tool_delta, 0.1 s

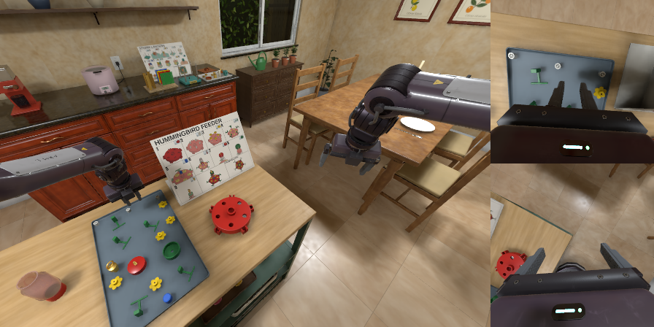R 305 395 431, 9 96 28, 95 1 -32, 110. L -439 592 450, -13 98 17, 77 0 64, 30. Base. Camera 678, 0 66 75, 100 0 0

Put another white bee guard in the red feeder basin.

R500500500 L529468511500503501500 B500500500
